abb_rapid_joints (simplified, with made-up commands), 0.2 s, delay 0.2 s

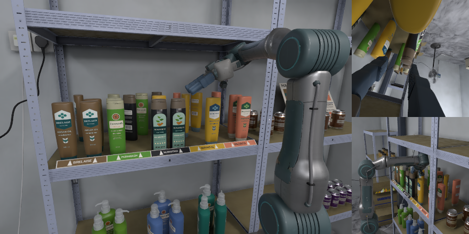R joints 11 -3 93 54 95 -95, 438 122 1266, 7 81 -58, -100 8 -1, 52. Torso joints 43. Base. Camera -295 415 1333, 93 -29 -22, -29 -96 1
MoveAbsJ [11.5,-2.6,93.4,54.4,95.0,-95.2], v10, fine, tool0;
g_MoveTo 52.1;
Set_torso [43.5];
Set_base [0.0,0.0,0.0];

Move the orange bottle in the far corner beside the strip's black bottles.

MoveAbsJ [17.9,-7.2,98.1,55.3,86.4,-89.0], v150, fine, tool0;
g_MoveTo 52.2;
